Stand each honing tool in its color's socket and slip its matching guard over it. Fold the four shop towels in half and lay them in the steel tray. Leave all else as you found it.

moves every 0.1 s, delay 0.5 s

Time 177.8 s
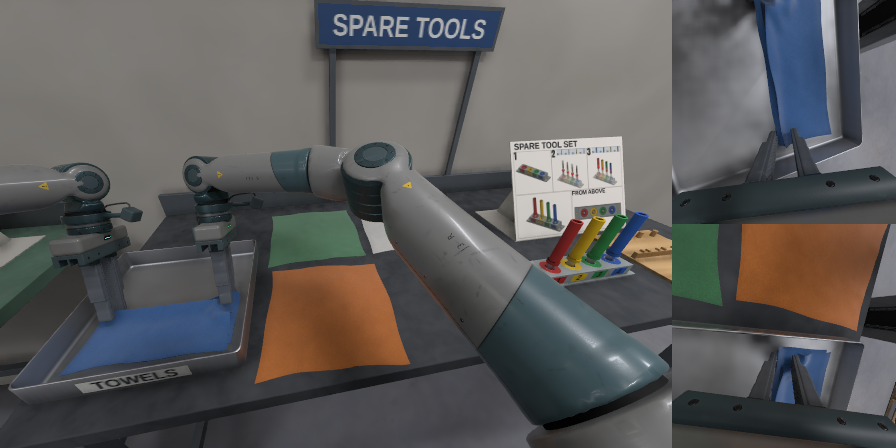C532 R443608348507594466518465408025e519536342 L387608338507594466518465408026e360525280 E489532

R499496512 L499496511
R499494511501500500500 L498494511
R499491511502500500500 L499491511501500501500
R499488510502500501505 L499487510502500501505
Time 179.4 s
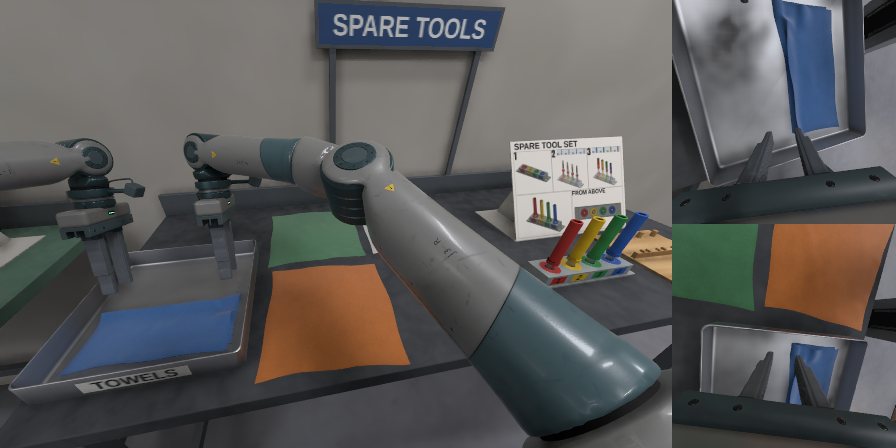C532 R441600360506595470518469407039e511535338 L385600349506595469518469407040e365523286 E489532

R512477495 L512477496
R519476495501501501503e522479505 L519476495502501500500
R530479494503501501500e537476510 L530479495503501501500
R540484493504501501500e551474512 L539484495504501501504
R550490491505502501500 L550489495505501501500
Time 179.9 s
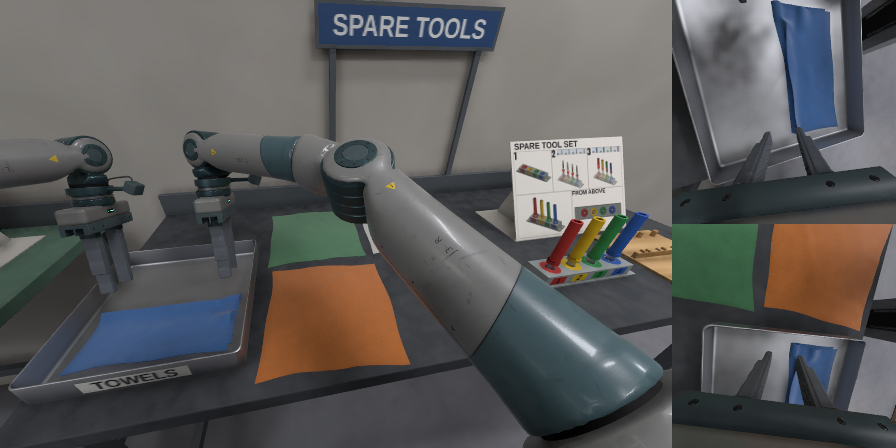C532 R441598359506595470518469407044e512534338 L385598349506595469518469407045e365523286 E489532

R557494491506502501503 L557494495506502501500
R562497491506502501500 L562497494507502500500
R563498490506502501500 L564499494507502500503
R564499490506502501500 L564499494507502500500
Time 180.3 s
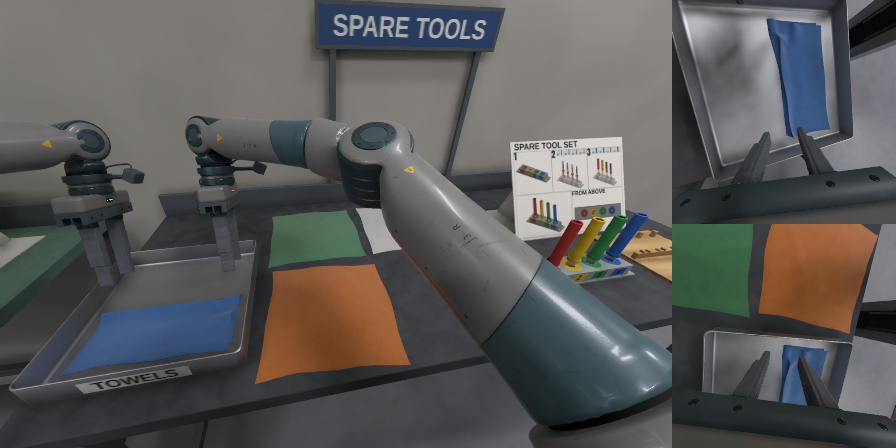C532 R446591358506596471517470406051e519527340 L391592348506596471517471406049e367518285 E489532

R563499490507502501500e567486497 L564499494507502500500
R564500491507502501500e566487493 L564499494507502501500
R564499491507502501504e565489490 L564499494507502500500
R564499490506502501500e565493488 L564499495507502500500
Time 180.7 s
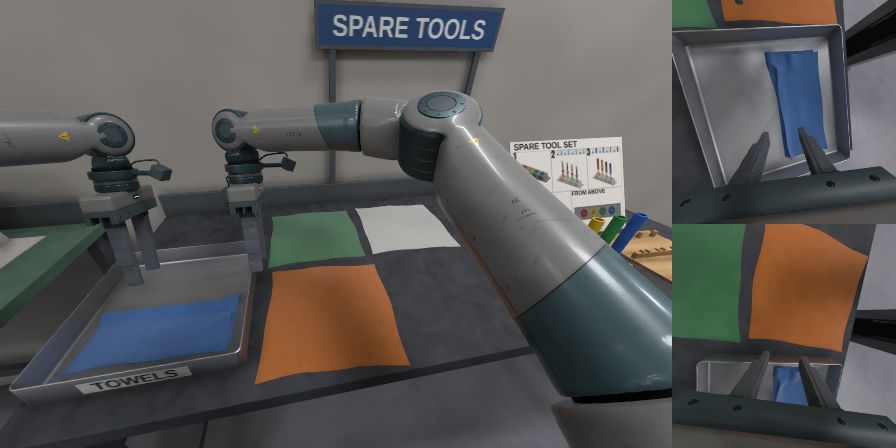C532 R463589356504597478516477404054e541519344 L408589346503597478516477404053e369513285 E489532

R564499491506502501500e563495485 L564499495507501500504
R562501491506502500500 L562501495507501500500
R559503491506502500500 L559503494507502500500
R552507491505501500500 L553508494506502500500e536490518
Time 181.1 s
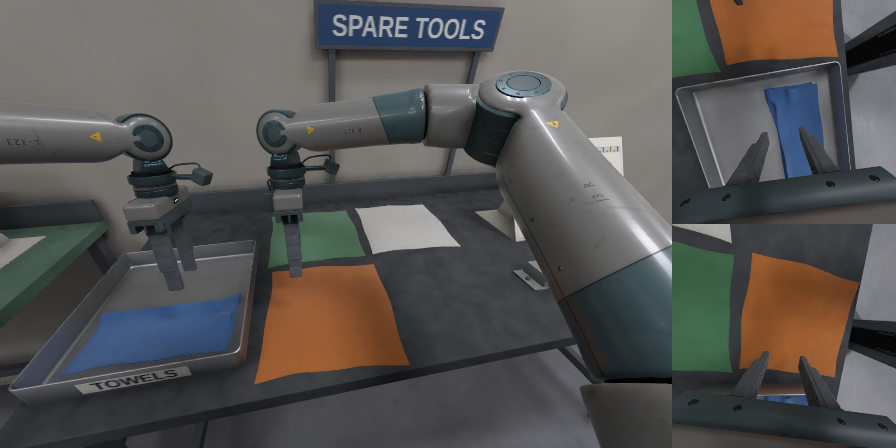C532 R484589353502599486514486402054e565513343 L428589345502599485514485402056e375508288 E489532

R545513492504501500500 L546513495
R536519494 L536520496503501500500
R528524495 L528525497
R521527495 L520528497
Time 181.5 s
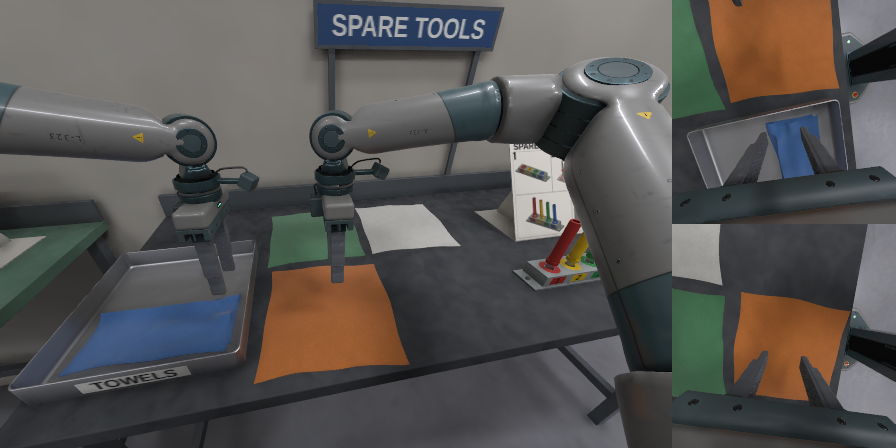C532 R504589351500600494512494401058e587510338 L449589344501600493512493401060e386503294 E489532

R515528496e512515501 L514528497
R509527497e506513503 L509526497
R505524497 L505524498
R502520498501500500500 L502520499
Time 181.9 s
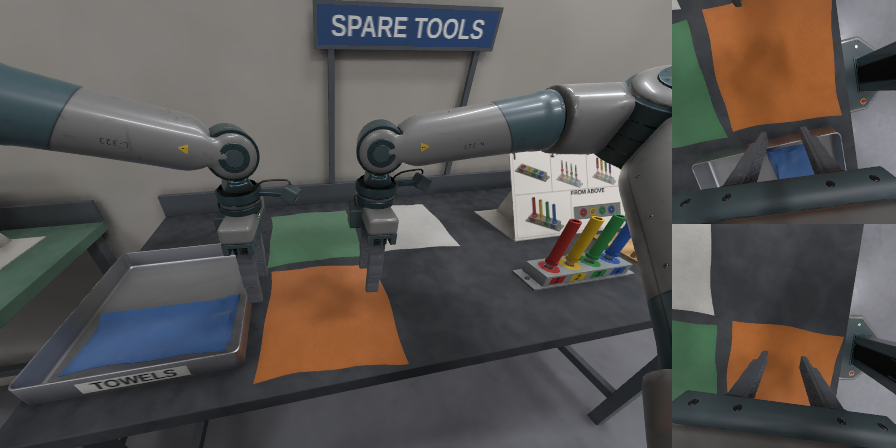C532 R520593349500600499510499401058e603513333 L465593342500600499511499401060e396500300 E489532

R501516498 L500516499
R500512499 L500511499
R500507499 L500507499
R499503499
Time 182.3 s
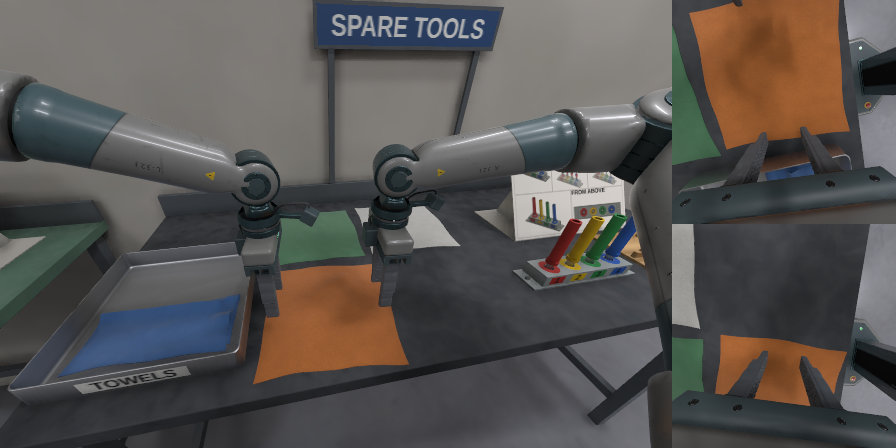C532 R526602347500600499510499401058e608518333 L471603342500600500510500401060e401503304 E489532

hold
hold
hold
hold
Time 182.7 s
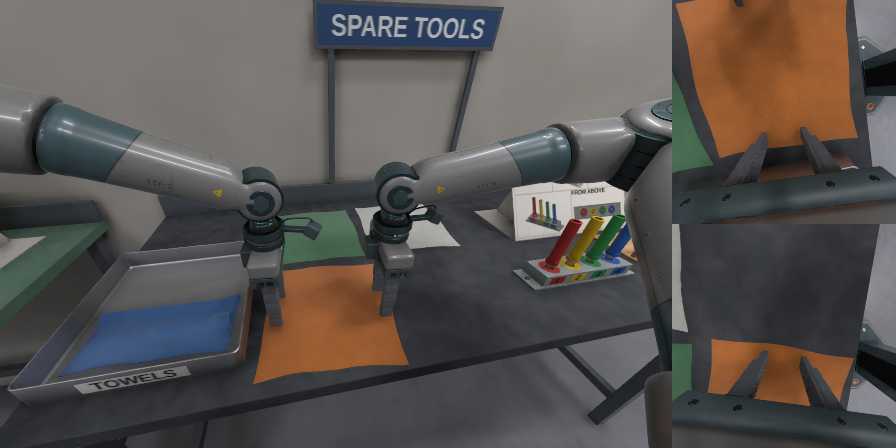C532 R527609347500600500510500401058e609521334 L472609342500600500510500401060e402506307 E489532

L499499499
R498499499 L498500498
L497500498
hold
L499499499
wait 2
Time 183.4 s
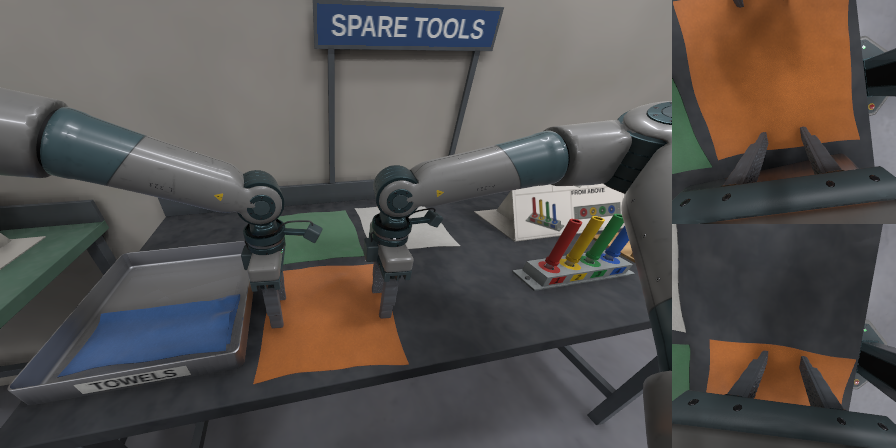C532 R527610347500600500510500401058e608521334 L472610342500600500510500401060e402507307 E489532

R500500499
R499501499 L499501499
R499502499 L499502499
R499502499
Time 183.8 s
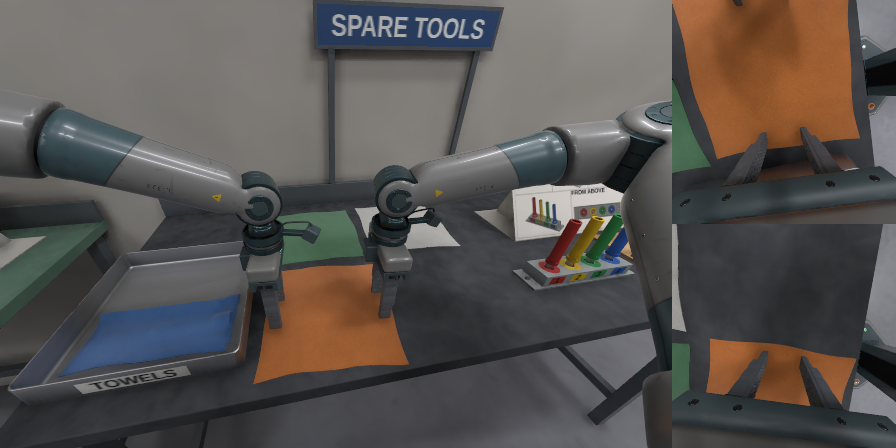C532 R527610347500600500510500401058e608521335 L471610341500600500510500401060e402507307 E489532

R500502499 L500502499
R500502499 L500502499
R500502499 L500503499
hold
R499501499 L500503499
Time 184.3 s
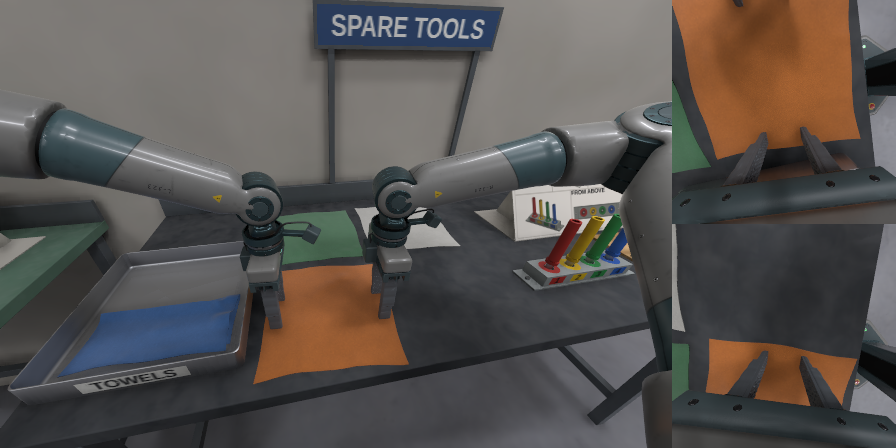C532 R526610347500600500510500401058e608522335 L471610342500600500510500401060e402507307 E489532

R499502499 L500502499
hold
R499501499
R499501499500500500497 L499502499500500500495
